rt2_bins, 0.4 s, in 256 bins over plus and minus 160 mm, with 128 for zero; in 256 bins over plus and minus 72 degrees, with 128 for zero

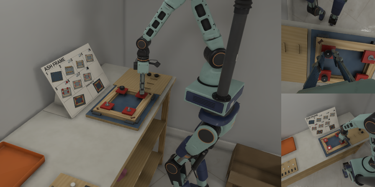R 362 176 74, 0 0 -100, -63 78 0, 29. Base. Camera -371 1191 772, 51 -70 -50, -79 -61 4

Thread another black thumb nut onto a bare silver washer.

0 128 128 128 128 128 38 208 128 128 128
